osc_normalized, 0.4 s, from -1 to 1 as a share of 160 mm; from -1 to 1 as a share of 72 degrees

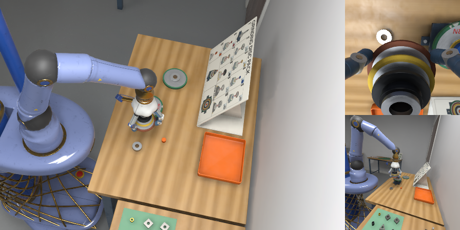R 414 117 148, 0 0 -100, 50 87 0, 81, tips 0 -50 147, 42 23 146, -42 23 147. Base. Camera 559 -595 1402, -3 52 -86, 98 19 8

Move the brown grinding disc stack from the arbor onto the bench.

[-0.062, -0.206, -0.397, 0.000, 0.000, 0.000, 0.06, 0.000, 0.000, 0.000, -0.006, 0.004, 0.000, 0.000, 0.000, 0.000, 0.000, 0.000, 0.000]
